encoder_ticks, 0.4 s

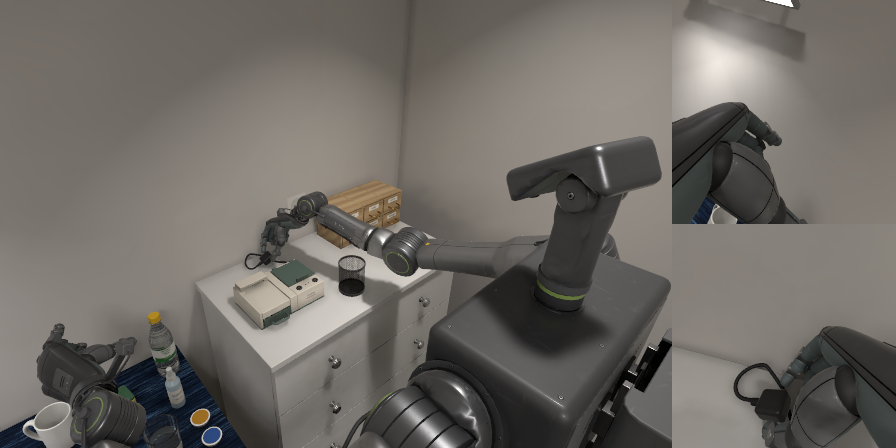R joints 68 5 39 -158 61 -154, 931 -39 46, 3 43 -90, 100 -7 -1, 30, tips 18 23 148, 18 88 149, 7 52 88, -12 48 79, -25 47 71. L joints 5 70 120 11 -39 122, 665 511 221, 81 -47 -36, -58 -75 -31, 80, tips 18 13 147, 18 -119 149, 7 -52 88, -12 -47 79, -25 -46 71. Torso joints 758. Camera -83 527 791, 66 -56 -49, -65 -76 -1
2820,2107,2494,245,2741,295,30,18,23,148,18,88,149,7,52,88,-12,48,79,-25,47,71,2101,2841,3411,2176,1603,3441,80,18,13,147,18,-119,149,7,-52,88,-12,-47,79,-25,-46,71,758

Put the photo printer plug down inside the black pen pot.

2817,2101,2487,240,2729,296,29,18,23,148,18,88,149,7,52,87,-12,48,79,-25,47,71,2101,2841,3411,2176,1603,3441,81,18,13,147,18,-124,148,7,-51,89,-12,-48,79,-25,-46,71,758
